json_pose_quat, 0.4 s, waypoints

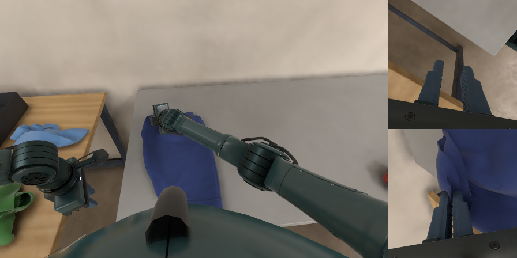R 662 93 259, 71 38 -59, -60 -12 -79, 4. L 319 244 316, 9 -1 -100, -94 -34 -8, 24. Base. Head -6 49. Camera 107 -8 801, 66 -7 -75, -10 -100 0
{"right": {"position": [0.662, 0.093, 0.259], "rotation": [0.405, -0.723, 0.524, -0.198], "gripper": 0.004}, "left": {"position": [0.319, 0.244, 0.316], "rotation": [0.021, -0.818, 0.573, -0.038], "gripper": 0.024}, "base": [0.000, 0.000, 0.000], "head": [-0.099, 0.849]}

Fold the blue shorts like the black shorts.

{"right": {"position": [0.661, 0.092, 0.260], "gripper": 0.044}}
